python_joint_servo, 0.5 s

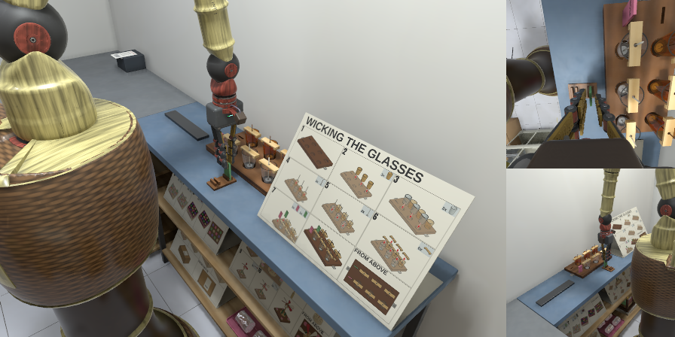R joints 19 17 50 103 1 10 -92, 411 -131 79, 0 0 -100, 95 -30 0, 18. Torso joints 363. Camera -273 -730 666, 66 49 -57, 60 -80 1
arm.servo_j([0.334, 0.290, 0.877, 1.797, 0.009, 0.175, -1.609])
arm.gripper.move(0.018)
torso.move(0.363)

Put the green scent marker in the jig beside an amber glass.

arm.servo_j([0.335, 0.316, 0.889, 1.779, 0.011, 0.153, -1.611])
